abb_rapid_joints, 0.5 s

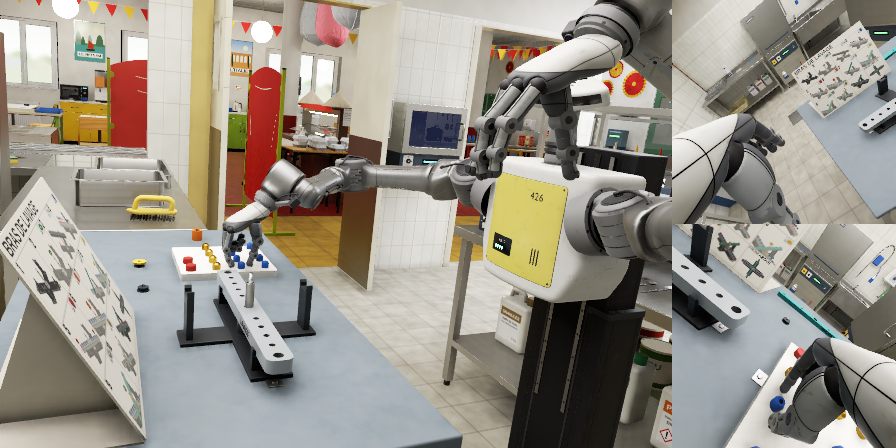R joints 52 72 -54 114 54 -64 54, 673 -332 35, 0 0 -100, 100 9 0, 16, tips 15 27 134, 16 73 135, 7 47 80, -11 44 72. L joints 66 87 -13 111 91 -104 40, 539 438 386, 0 0 -100, -100 0 0, 104, tips 9 10 133, 25 -112 135, 7 -113 135, -11 -113 131. Torso joints 646. Base. Camera 964 911 440, -39 -89 -23, -92 38 9
T_ROB_R: MoveAbsJ [52.0,72.4,-53.6,114.2,54.4,-63.6,53.6], vmax, fine, tool0;
T_ROB_R: g_MoveTo 16.4;
T_ROB_R: Set_thumb [14.7,27.3,134.4];
T_ROB_R: Set_index [16.3,72.9,135.0];
T_ROB_R: Set_middle [6.8,46.9,80.3];
T_ROB_R: Set_ring [-10.6,43.5,71.7];
T_ROB_L: MoveAbsJ [65.5,87.4,-13.5,110.8,90.8,-103.6,40.0], vmax, fine, tool0;
T_ROB_L: g_MoveTo 103.7;
T_ROB_L: Set_thumb [8.8,9.9,133.1];
T_ROB_L: Set_index [24.9,-112.5,134.8];
T_ROB_L: Set_middle [6.5,-112.6,135.3];
T_ROB_L: Set_ring [-11.3,-113.2,131.3];
Set_torso [645.6];
Set_base [0.0,0.0,0.0];

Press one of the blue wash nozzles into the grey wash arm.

T_ROB_R: MoveAbsJ [52.0,72.3,-53.7,114.4,53.6,-64.0,54.4], vmax, fine, tool0;
T_ROB_R: g_MoveTo 5.2;
T_ROB_R: Set_thumb [16.4,36.4,134.5];
T_ROB_R: Set_index [16.4,67.2,135.2];
T_ROB_R: Set_middle [6.8,46.9,79.9];
T_ROB_R: Set_ring [-11.0,43.5,71.7];
Set_base [0.0,-0.1,0.0];
